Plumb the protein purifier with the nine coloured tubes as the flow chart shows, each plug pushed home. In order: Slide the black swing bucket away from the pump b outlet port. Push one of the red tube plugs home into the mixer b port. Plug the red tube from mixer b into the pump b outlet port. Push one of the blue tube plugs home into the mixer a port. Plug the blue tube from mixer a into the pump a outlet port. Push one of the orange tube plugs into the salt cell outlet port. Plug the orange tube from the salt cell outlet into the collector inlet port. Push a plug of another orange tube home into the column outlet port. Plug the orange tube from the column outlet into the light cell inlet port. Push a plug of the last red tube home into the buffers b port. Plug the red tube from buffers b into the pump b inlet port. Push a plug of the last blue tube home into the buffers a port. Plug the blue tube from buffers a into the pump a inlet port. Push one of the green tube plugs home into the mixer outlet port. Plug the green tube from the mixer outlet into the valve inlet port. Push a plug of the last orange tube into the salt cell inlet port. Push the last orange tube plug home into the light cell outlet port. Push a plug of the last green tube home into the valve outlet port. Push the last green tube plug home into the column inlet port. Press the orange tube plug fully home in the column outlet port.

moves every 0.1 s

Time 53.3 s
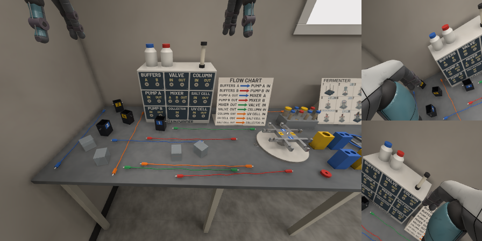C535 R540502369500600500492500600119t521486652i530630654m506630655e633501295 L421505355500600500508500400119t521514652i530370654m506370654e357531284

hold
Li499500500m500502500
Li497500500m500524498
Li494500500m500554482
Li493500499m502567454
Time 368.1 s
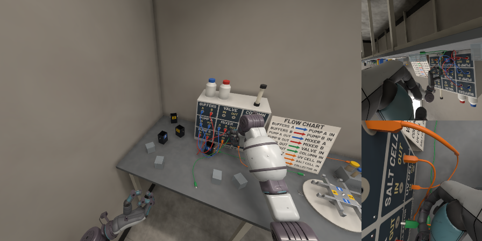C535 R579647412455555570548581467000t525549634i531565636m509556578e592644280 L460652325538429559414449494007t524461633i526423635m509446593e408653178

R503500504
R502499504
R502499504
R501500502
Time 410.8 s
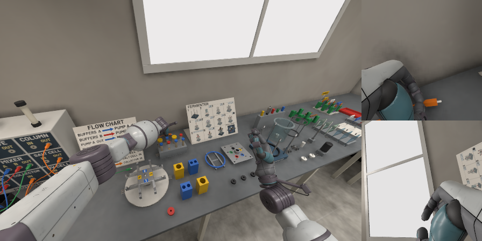C535 R570584348443421522531505595007t524539633i526578635m508554593e620644204 L470681452519598509542501409000t524451632i528437635m509446585e424597321

L500475500t501492497i502509495m500500496
L500484500t501493498i502508496m500500497
Lt501493497i501508495m500499498
Lt501492496i501509494
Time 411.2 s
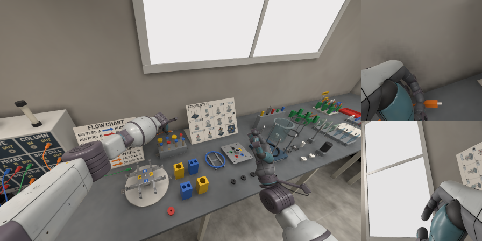C535 R570585348443421523531505595007t524539633i526578635m508554593e620644204 L471675452519598509542500409000t524451633i529437636m509446581e421594322

Lt501491496i501510494
Lt502493497i502508495
Lt501496499i501505497m500500502
Lt501497499i501504497m500500504
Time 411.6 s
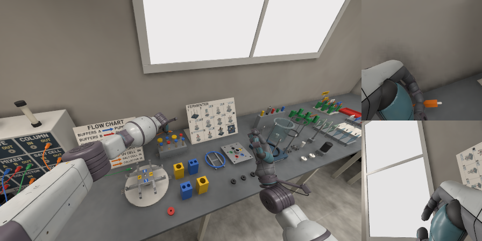C535 R570584348443421522531505595007t524539633i526578635m508554593e620644204 L470674452519598509542500409000t524452633i529437636m509445581e421594322

Lm500500504
Lm500500504
L500495499
L502479496
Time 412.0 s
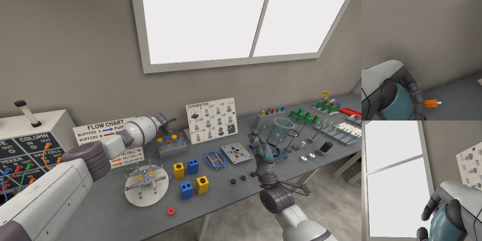C535 R570584348443421523531505595007t524539633i526578635m508554593e620644204 L471674452519598509542500409000t524452633i528436636m509445585e420594322

L504463492m500500501
L506452489500500499500
L507450487500500499500m500501501
L508449486501500498500m500501501
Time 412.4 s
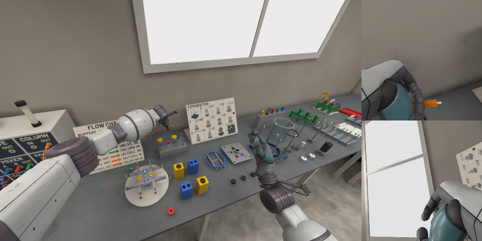C535 R570584348443421522531505595007t524539633i526578635m508554593e620644204 L473658449519598510543501410000t524452633i528436636m509445586e411588321

L509449487501500497500m500500501
L508450489501500497500m500500501e483486499
L507447491501500496500e486485499
L506448492501500495500m500500501e487484499
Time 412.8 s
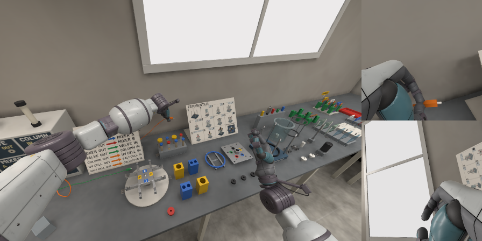C535 R570585348443421523531505595007t524539633i526578635m508554593e620644204 L476634443524596513543502410000t524452633i528436636m509446588e402581321

L506446494502500495500e488482500
L505448495502500495500
L506448496503500494500
L504446497504500493500
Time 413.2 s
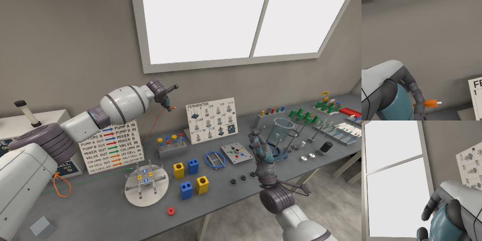C535 R570584348443421523531505595007t524539633i526578635m508554593e620644204 L479611441531593517544502410000t524452633i528436636m509446588e398574321

L504449497503500492500
L504449498503500492500
L504450498504500492500m500500499
L503454498504500492500
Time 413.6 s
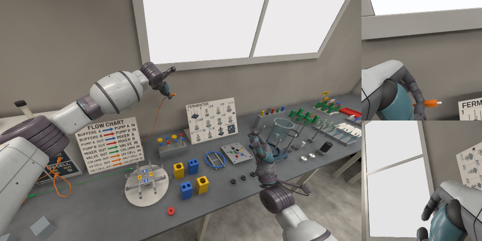C535 R570584348443421522531505595007t524539633i526578635m508554593e620644204 L481589441541588523544502410000t524452633i528436636m509446588e394567320

L503457498503500492500
L503459499503500492500e497494500
L503460500504500492500
L503463499503500492500
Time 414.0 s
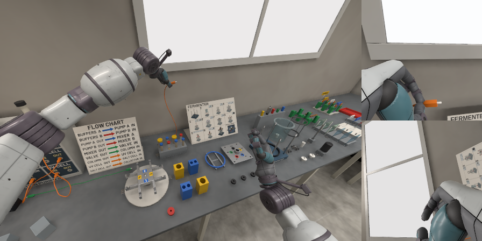C535 R570584348443421523531505595007t524539633i526578635m508554593e620644204 L483571440551582527545501411000t524452633i528436636m509446588e392564320

L503462499503500492500
L502463499503500492500
L502464499503500492500
L502462499503500491500
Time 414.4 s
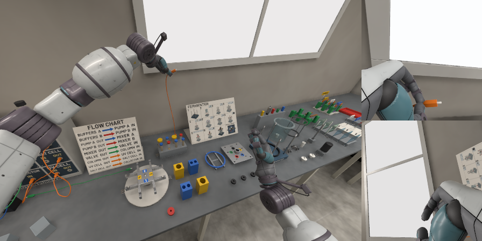C535 R570584348443421523531505595007t524539633i526578635m508554593e620644204 L484554440560574530545500411000t524452633i528436636m509446588e392560320

L502462499503500491500
L501463498503500491500
L501462498503500490500
L501459497503500489500
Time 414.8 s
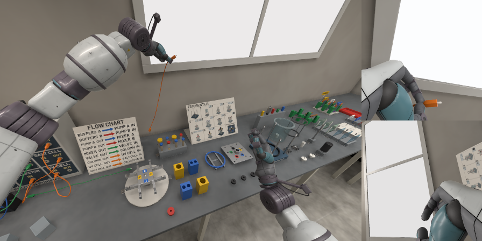C535 R570584348443421523531505595007t524539633i526578635m508554593e620644204 L485538439570563534545498411000t524452633i528436636m509446588e391557320

L500456496503500489500
L498453494503499488500e501495500
L496454489503499487500
L495460478502499486500
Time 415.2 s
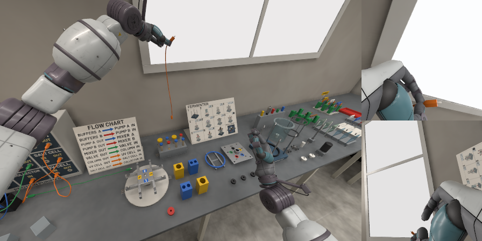C535 R570585348443421522531505595007t524539633i526578635m508554593e620644204 L485518437579549537545494411000t524452633i528436636m509446588e391554321

L495469466502499485500
L499481456502498485500
L503493450501498486500
L507503447500498486500
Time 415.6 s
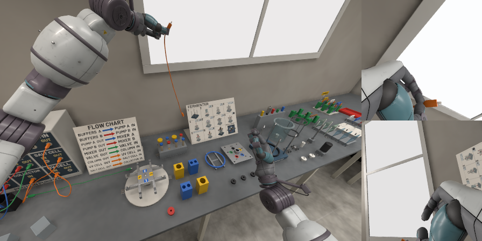C535 R570585348443421523531505595007t524539633i526578635m508554593e620644204 L485508420586530541546486412000t524452633i528436636m509446588e383561315

L509508447500498486500
L510511447500497486500m500500501e490533486
L510511449500497487500e494532488
L510510453500497488500
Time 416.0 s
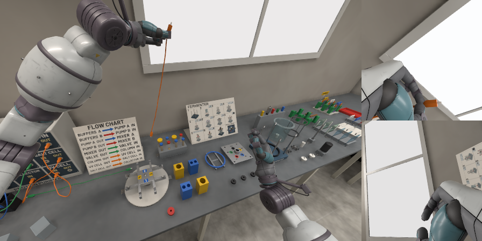C535 R570585348443421523531505595007t524539633i526578635m508554593e620644204 L489510398588512545547477415000t524452633i528436636m509446588e378574309

L509508459500498490500
L508508467499498492500
L506506477499499494500
L503503488
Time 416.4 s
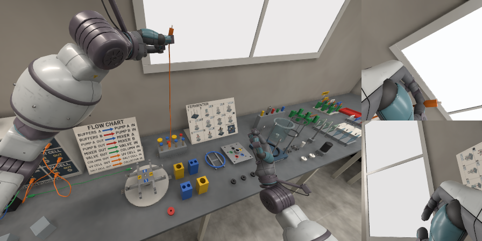C535 R570584348443421522531505595007t524539633i526578635m508554593e620644204 L492512383587501549547471417000t524452633i528436636m509446588e378581306

hold
L500501500500500500500
hold
Lm500500499
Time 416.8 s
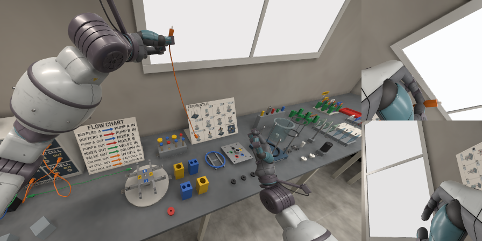C535 R570584348443421523531505595007t524539633i526578635m508554593e620644204 L492513382587500549547471417000t524452633i528436636m509446588e378582306

hold
hold
hold
hold
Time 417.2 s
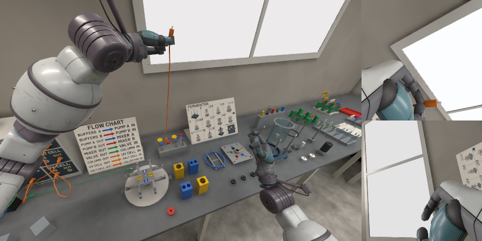C535 R570584348443421523531505595007t524539633i526578635m508554593e620644204 L492513382587500549547471417000t524452633i528436636m509446588e378582306

hold
hold
hold
hold
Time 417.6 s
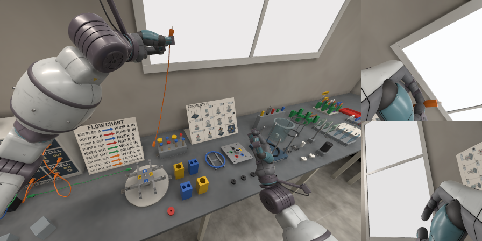C535 R570584348443421523531505595007t524539633i526578635m508554593e620644204 L492513382587500549547471417000t524452633i528436636m509446588e378582306

hold
hold
hold
hold
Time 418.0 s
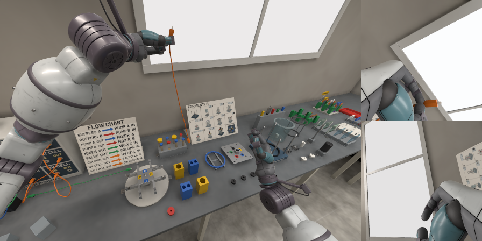C535 R570584348443421523531505595007t524539633i526578635m508554593e620644204 L492513382587500549547471417000t524452633i528436636m509446588e378582306

hold
hold
hold
hold
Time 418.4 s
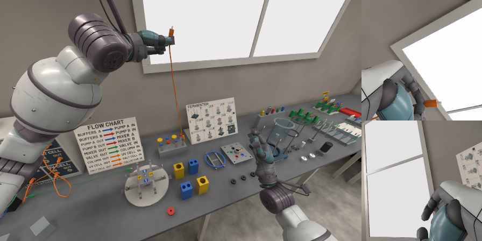C535 R570584348443421523531505595007t524539633i526578635m508554593e620644204 L492513382587500549547471417000t524452633i528436636m509446588e378582306

hold
hold
hold
hold
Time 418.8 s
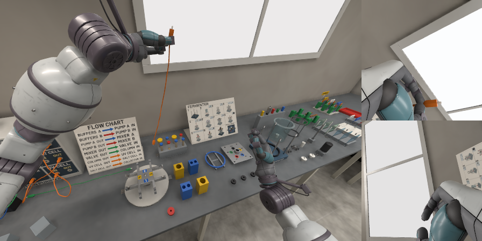C535 R570584348443421523531505595007t524539633i526578635m508554593e620644204 L492513382587500549547471417000t524452633i528436636m509446588e378582306

hold
hold
hold
hold
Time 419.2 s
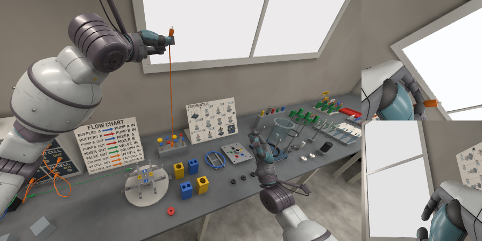C535 R570584348443421523531505595007t524539633i526578635m508554593e620644204 L492513382587500549547471417000t524452633i528436636m509446588e378582306

hold
hold
hold
hold
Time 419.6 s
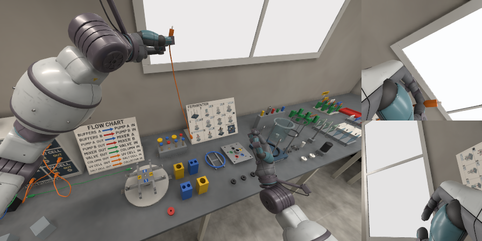C535 R570584348443421523531505595007t524539633i526578635m508554593e620644204 L492513382587500549547471417000t524452633i528436636m509446588e378582306

hold
hold
hold
hold
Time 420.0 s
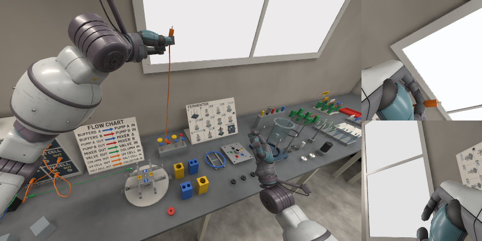C535 R570584348443421523531505595007t524539633i526578635m508554593e620644204 L492513382587500549547471417000t524452633i528436636m509446588e378582306

hold
hold
hold
hold
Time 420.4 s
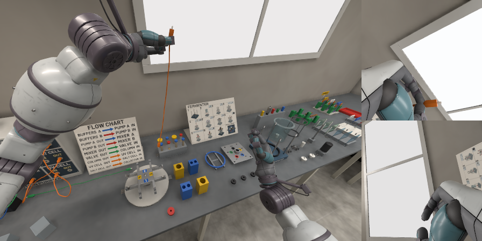C535 R570584348443421523531505595007t524539633i526578635m508554593e620644204 L492513382587500549547471417000t524452633i528436636m509446588e378582306

hold
hold
hold
hold
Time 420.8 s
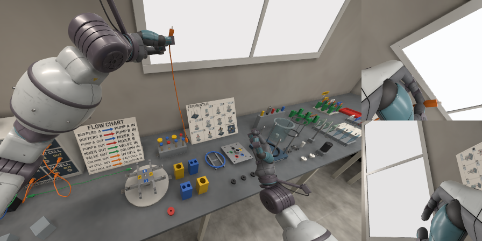C535 R570584348443421523531505595007t524539633i526578635m508554593e620644204 L492513382587500549547471417000t524452633i528436636m509446588e378582306

hold
hold
hold
hold
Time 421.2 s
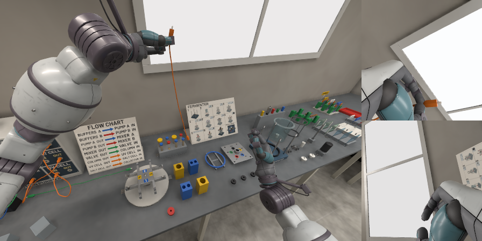C535 R570584348443421523531505595007t524539633i526578635m508554593e620644204 L492513382587500549547471417000t524452633i528436636m509446588e378582306

hold
hold
hold
hold
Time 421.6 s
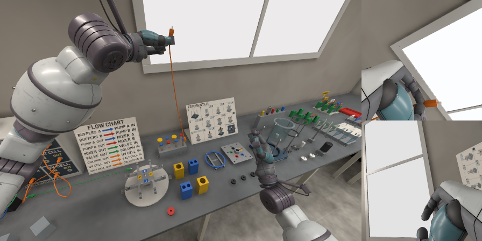C535 R570584348443421523531505595007t524539633i526578635m508554593e620644204 L492513382587500549547471417000t524452633i528436636m509446588e378582306

hold
hold
hold
hold
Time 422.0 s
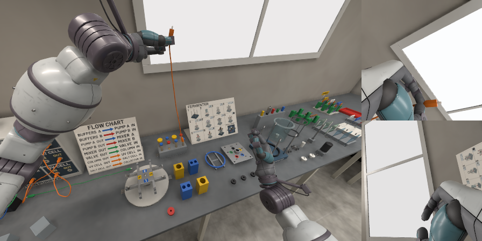C535 R570584348443421523531505595007t524539633i526578635m508554593e620644204 L492513382587500549547471417000t524452633i528436636m509446588e378582306

hold
hold
hold
hold
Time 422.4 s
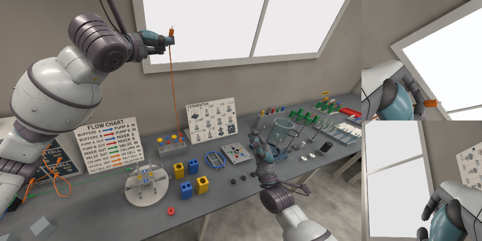C535 R570584348443421523531505595007t524539633i526578635m508554593e620644204 L492513382587500549547471417000t524452633i528436636m509446588e378582306

hold
hold
hold
hold
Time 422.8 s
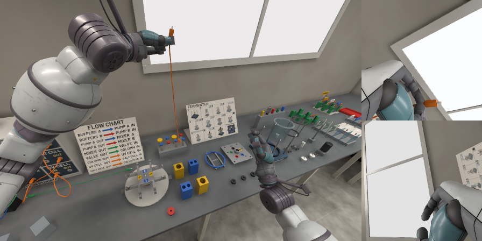C535 R570584348443421523531505595007t524539633i526578635m508554593e620644204 L492513382587500549547471417000t524452633i528436636m509446588e378582306

hold
hold
hold
hold
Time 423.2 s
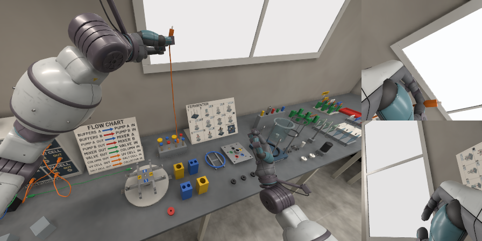C535 R570584348443421523531505595007t524539633i526578635m508554593e620644204 L492513382587500549547471417000t524452633i528436636m509446588e378582306

B500501501
B498504505
B495508513
L498499499 B491514522
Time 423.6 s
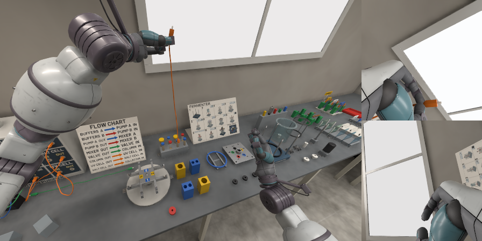C535 R570585348443421523531505595007t524539633i526578635m508554593e619644203 L492513382587500549547471417000t524452633i528436636m509446588e377582305

B487520531
B484525538
B482528544
B480531549
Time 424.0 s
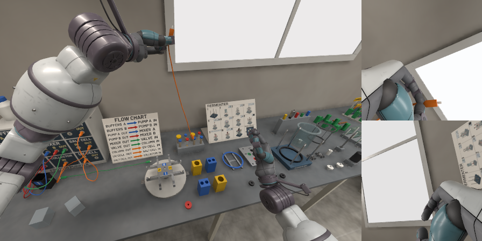C535 R570585348443421522531505595007t524539633i526578635m508554593e618644205 L492512383587500549547471417000t524452633i528436636m509446588e375582303

B478533553
B476535555
B476536556
B477535555
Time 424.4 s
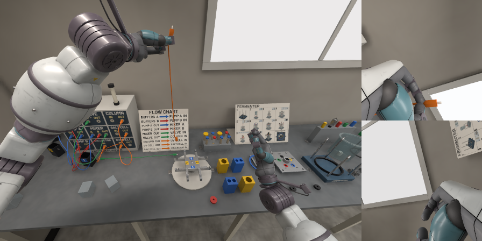C535 R570584348443421522531505595007t524539633i526578635m508554593e620644204 L492512382587500549546471417000t524452633i528436636m509446588e378582306

B478533553
B479531549
B481528544
B484524538
